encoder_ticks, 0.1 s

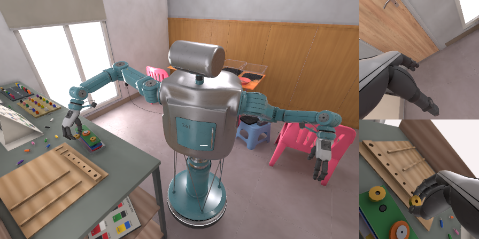R joints 89 124 -85 111 101 -45 -11, 321 -593 99, 1 0 -100, 99 -10 1, 22, tips 15 28 124, 24 65 125, 6 65 125. L joints -42 19 88 124 90 -88 -37, 145 540 50, 0 0 -100, -100 0 0, 96, tips 15 12 123, 21 -106 124, 4 -106 125. Torso joints 217. Base. Camera 837 151 676, -79 -27 -56, -31 95 -1
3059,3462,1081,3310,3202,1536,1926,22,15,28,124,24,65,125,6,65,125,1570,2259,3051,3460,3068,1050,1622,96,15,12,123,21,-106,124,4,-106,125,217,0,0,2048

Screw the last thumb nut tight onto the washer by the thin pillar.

3120,3470,1057,3227,3332,1449,1674,7,16,42,120,23,60,123,6,57,122,1570,2258,3051,3460,3068,1050,1622,96,15,12,123,21,-106,124,4,-106,125,217,0,0,2048
